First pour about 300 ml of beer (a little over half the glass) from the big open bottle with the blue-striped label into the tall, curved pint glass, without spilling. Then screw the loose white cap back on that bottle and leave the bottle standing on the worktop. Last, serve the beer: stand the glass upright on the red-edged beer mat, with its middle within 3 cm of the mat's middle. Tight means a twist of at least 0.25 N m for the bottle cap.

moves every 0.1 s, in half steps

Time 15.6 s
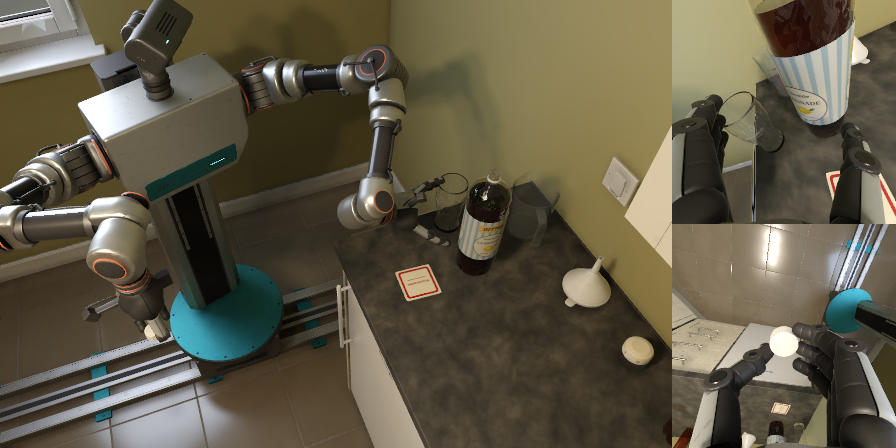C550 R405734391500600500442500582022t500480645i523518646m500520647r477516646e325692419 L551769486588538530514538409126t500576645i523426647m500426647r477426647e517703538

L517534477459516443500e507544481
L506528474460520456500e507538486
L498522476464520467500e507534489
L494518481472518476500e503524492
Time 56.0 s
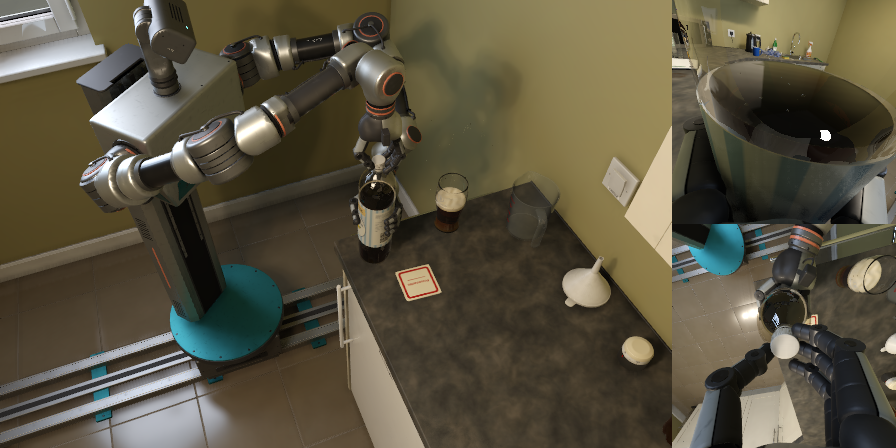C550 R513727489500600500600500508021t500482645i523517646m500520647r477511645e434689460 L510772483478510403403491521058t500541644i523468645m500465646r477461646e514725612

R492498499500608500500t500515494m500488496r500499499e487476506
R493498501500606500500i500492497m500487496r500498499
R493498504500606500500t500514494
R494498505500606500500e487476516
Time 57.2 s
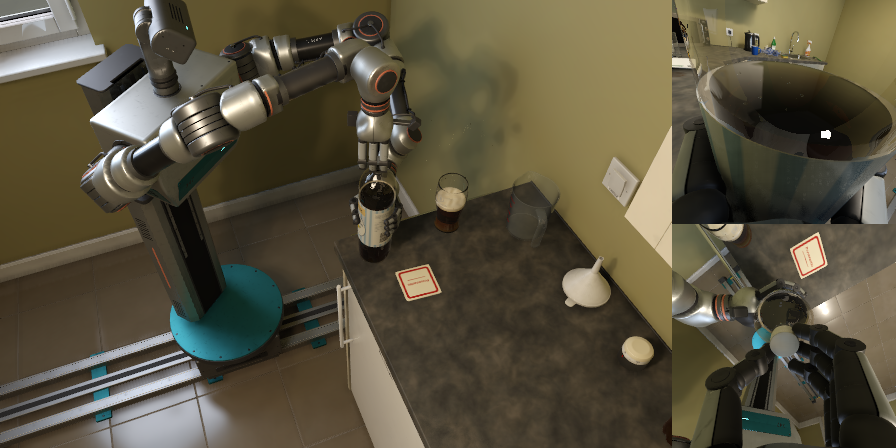C550 R510727491500600500488500401019t500483645i523518646m500519647r477511645e429679467 L510772483478511403403491522058t500541644i523468645m500465646r477461646e514724612

R500498500t500511496
hold
R499498498500504500500i500494498r500501500
R500498500500520500500e498492510
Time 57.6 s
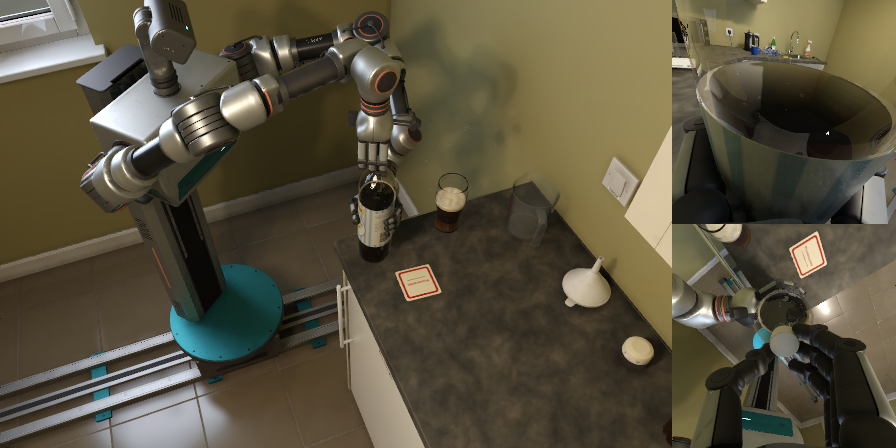C550 R510727491500600500485500401019t500482645i523518646m500519647r477511645e429679468 L510772483477511403403491522058t500541644i523468645m500465646r477461646e514724612

R500498503500534500500
R500498503500526500500
hold
R499498498500504500500
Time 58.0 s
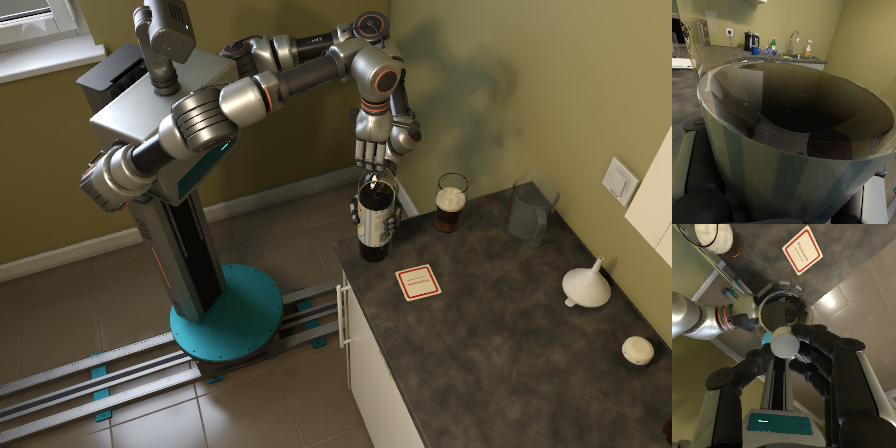C550 R511727492500600500471500404020t500482645i523517646m500520647r477512645e429677469 L510772483477511403403492522058t500541644i523468645m500465646r477461646e514724612

hold
R500498500500506500500
R501498502500522500500
R501498502500534500500i500493498m500488496r500499500
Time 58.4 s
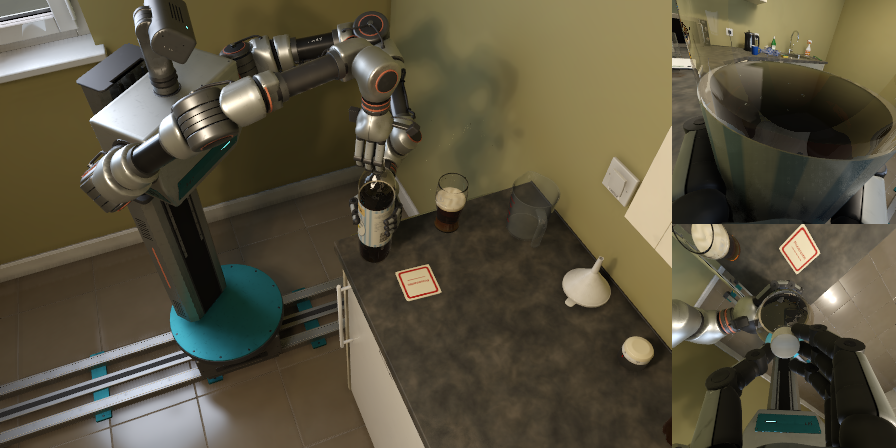C550 R511727492500600500462500408020t500482645i523518646m500520647r477512645e429677470 L510772483478511403403492522058t500541644i523468645m500465646r477461646e514724612

R498498501499526498500
hold
Ri500493497m500491497
hold
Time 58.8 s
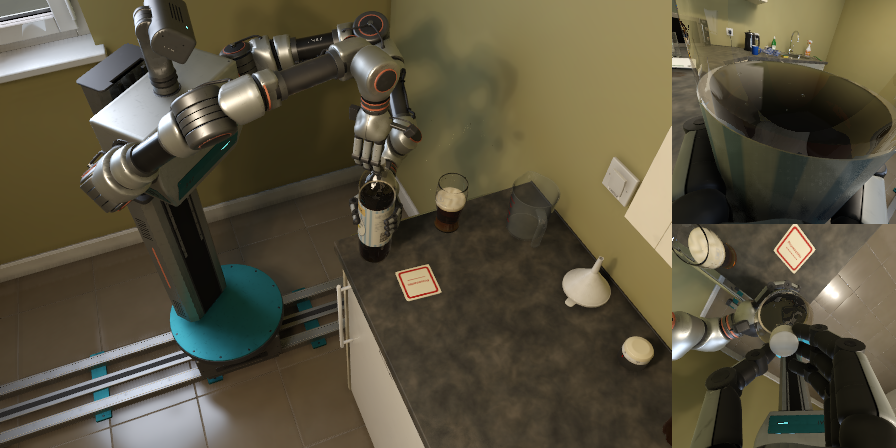C550 R511727492500600500455500411018t500483645i523517646m500519647r477511645e428677470 L510772483478511403403491521058t500541644i523468645m500465646r477461646e514724612

R500498500500504500500
R501498502500520500500
R501498502500534500500e499496517
R501498502500528500500
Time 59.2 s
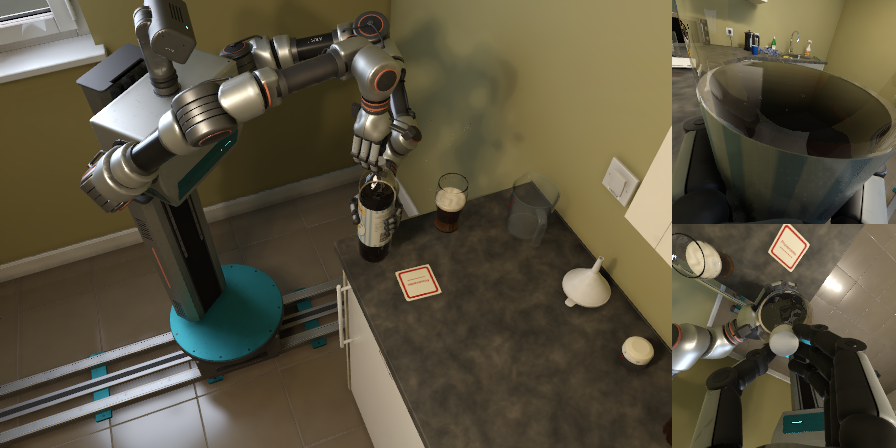C550 R511727492500600500442500418017t500483645i523518646m500518647r477511645e428676472 L510772483477511403403491522058t500541644i523468645m500465646r477461646e514724612

hold
hold
Rt500509497i500490497m500493498r500501500
Rt500507498i500492498m500496499
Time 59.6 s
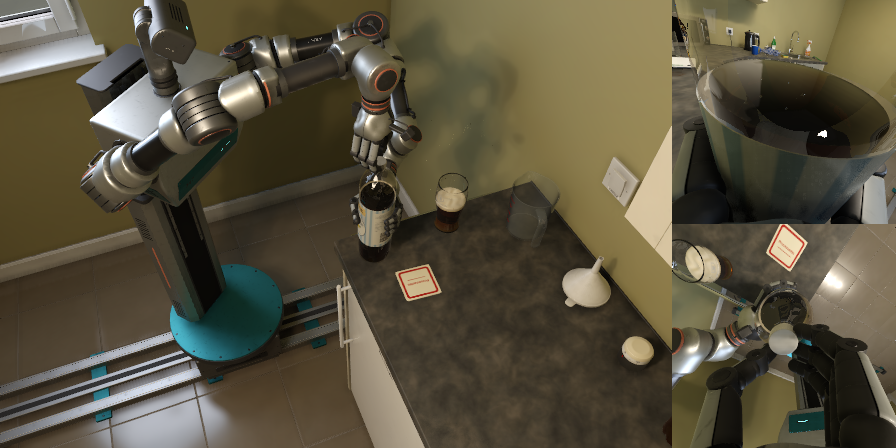C550 R511727492500600500440500420016t500483645i523519646m500517646r477511645e428676473 L511772483478511403403491522058t500541644i523468645m500465646r477461646e514724611

Rt500502499i500497499m500499500r500501500
Rt500499500i500501500m500501500
Rt500499500i500501500m500501500r500501500
Rt500498500i500502500m500502500r500502500
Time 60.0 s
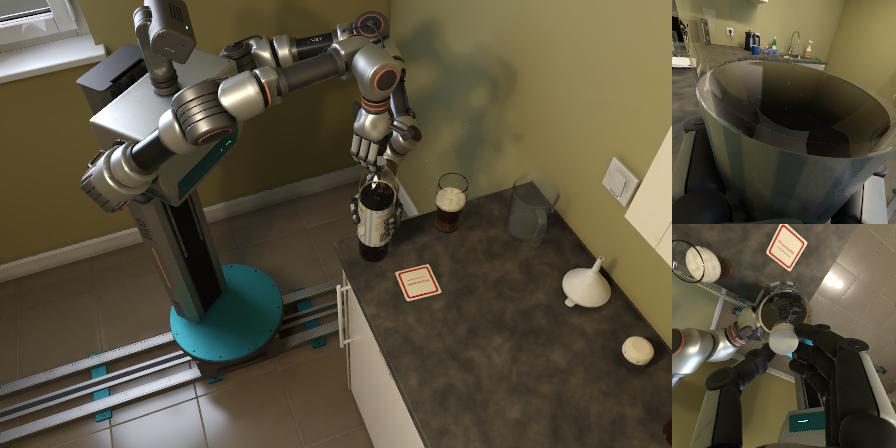C550 R511727492500600500440500420018t500482645i523520647m500518647r477512645e428676473 L510772483478511403403491521058t500541644i523468645m500465646r477461646e514724612

Rt500497500i500502500m500503500r500503500
Rt500493500i500506500m500506500r500508501
Rt500488499i500509499m500511499r500513501
Ri500506499r500512501
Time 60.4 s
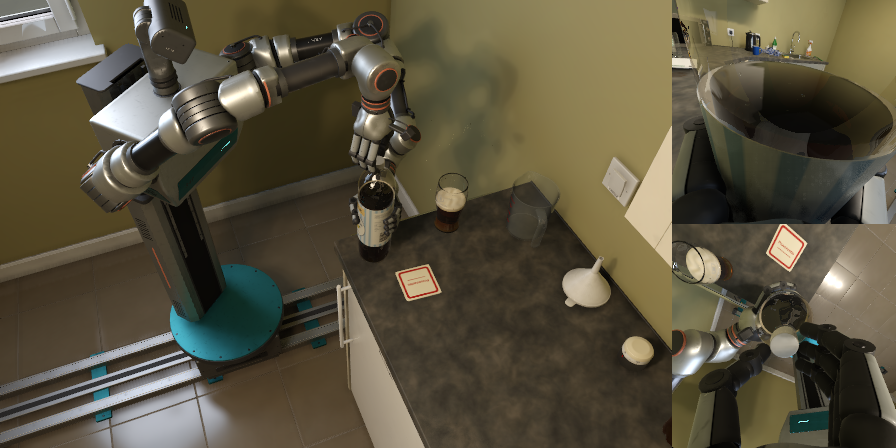C550 R511727492500600500440500420035t500474645i523527646m500526646r477522646e428676473 L510772484478511403403492521058t500541644i523468645m500465646r477461646e514724612

Rt500494500i500502500m500504500r500508501
Rt500498500
hold
R499500498500496500500m500499500r500501500
